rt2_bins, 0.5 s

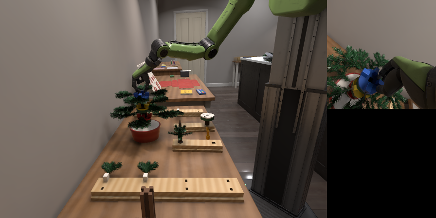R 505 -457 969, -13 -14 -98, 76 -65 -1, 13, tips 14 32 124, 24 60 125, 6 60 126, -10 43 56. Base. Camera 933 321 1170, -55 -77 -32, -80 59 -5

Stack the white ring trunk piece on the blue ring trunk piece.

0 128 128 128 128 128 128 191 128 125 128 128 133 128 128 132 128 128 126 135 128 128 128
